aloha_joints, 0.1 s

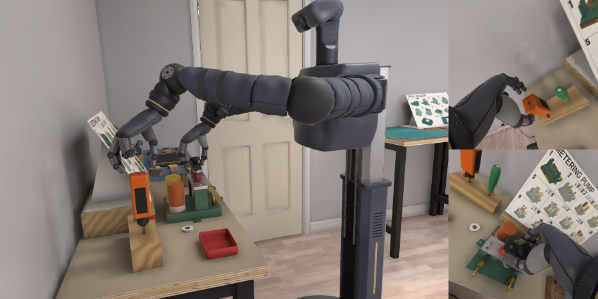R joints 78 31 -80 117 46 -93 80, 509 -55 170, 0 0 -100, 100 2 0, 32, tips 16 25 124, 21 71 125, 4 72 125, -12 73 122, -28 74 109. L joints 91 39 -80 81 61 -75 49, 684 225 248, 0 0 -100, -99 -10 0, 56, tips 15 -11 124, 24 -82 126, 6 -83 125, -10 -40 66, -21 -39 60. Torso joints 739. Base. Camera 644 990 426, -22 -95 -20, -97 23 -5
[1.587, 0.683, -1.400, 1.418, 1.072, -1.316, 0.858, 0.58, 0.015, -0.011, 0.124, 0.024, -0.082, 0.126, 0.006, -0.083, 0.125, -0.010, -0.040, 0.066, -0.021, -0.039, 0.060, 1.370, 0.534, -1.394, 2.040, 0.810, -1.623, 1.400, 0.33, 0.016, 0.025, 0.124, 0.021, 0.071, 0.125, 0.004, 0.072, 0.125, -0.012, 0.073, 0.122, -0.028, 0.074, 0.109, 0.739, 0.000, 0.000, 0.000]

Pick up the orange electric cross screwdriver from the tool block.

[1.591, 0.683, -1.398, 1.419, 1.075, -1.321, 0.856, 0.59, 0.015, -0.011, 0.124, 0.023, -0.082, 0.126, 0.006, -0.083, 0.125, -0.010, -0.040, 0.066, -0.021, -0.039, 0.060, 1.374, 0.536, -1.404, 2.042, 0.809, -1.617, 1.408, 0.32, 0.015, 0.022, 0.125, 0.021, 0.067, 0.126, 0.004, 0.068, 0.126, -0.012, 0.068, 0.122, -0.028, 0.069, 0.109, 0.737, 0.000, 0.000, 0.000]
